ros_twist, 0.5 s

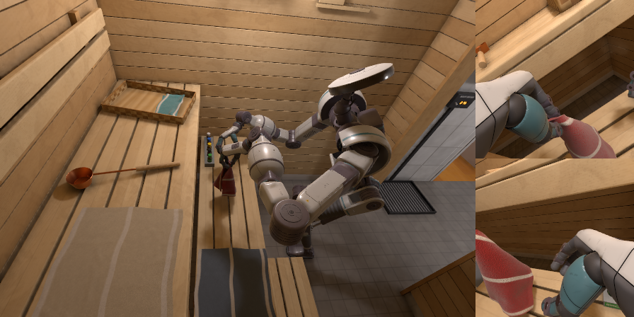R 668 -85 220, -21 68 -70, 96 29 0, 56, tips 21 20 153, 30 96 155, 6 96 155. L 642 127 338, 5 -4 -100, -99 -11 -4, 0, tips 21 -47 154, 30 -66 156, 6 -64 154. Base. Camera 593 1005 1230, 1 -72 -69, -99 -11 11

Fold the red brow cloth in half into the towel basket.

right_twist: {linear: {x: 0.000, y: 0.000, z: 0.000}, angular: {x: 0.00, y: 0.00, z: 0.00}}
right_gripper: {position: 0.055}
right_thumb: {thumb_x: 0.000, thumb_y: 0.000, thumb_z: 0.000}
right_index: {index_x: 0.000, index_y: 0.000, index_z: 0.000}
right_middle: {middle_x: 0.000, middle_y: 0.000, middle_z: 0.000}
left_twist: {linear: {x: -0.004, y: -0.001, z: 0.001}, angular: {x: 0.01, y: 0.00, z: -0.53}}
left_gripper: {position: 0.000}
left_thumb: {thumb_x: 0.000, thumb_y: 0.000, thumb_z: 0.000}
left_index: {index_x: 0.000, index_y: 0.000, index_z: 0.000}
left_middle: {middle_x: 0.000, middle_y: 0.000, middle_z: 0.000}
cmd_vel: {linear: {x: 0.000, y: 0.000}, angular: {z: 0.000}}
